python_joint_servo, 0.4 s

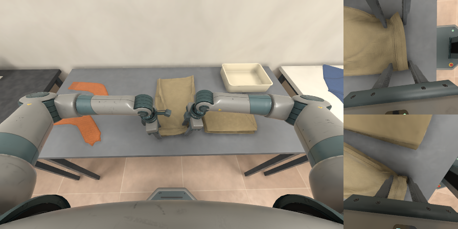R joints 62 35 -89 116 -119 75 -15, 493 -77 817, 6 20 -98, -99 -11 -8, 53. L joints 64 32 -92 119 58 -78 5, 478 70 817, 9 -15 -99, -99 -11 -7, 57. Torso joints 759. Base. Head 0 54. Camera 127 0 1473, 58 0 -82, 0 -100 0
right.servo_j([1.091, 0.606, -1.549, 2.029, -2.071, 1.310, -0.258])
right.gripper.move(0.053)
left.servo_j([1.119, 0.566, -1.613, 2.080, 1.008, -1.363, 0.084])
left.gripper.move(0.057)
torso.move(0.759)
base.move(0.000, 0.000, 0.000)
head.move(-0.001, 0.951)

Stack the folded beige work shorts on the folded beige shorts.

right.servo_j([1.087, 0.606, -1.549, 2.021, -2.106, 1.294, -0.264])
right.gripper.move(0.038)
left.servo_j([1.121, 0.567, -1.613, 2.068, 0.986, -1.356, 0.074])
left.gripper.move(0.041)
head.move(0.001, 0.948)
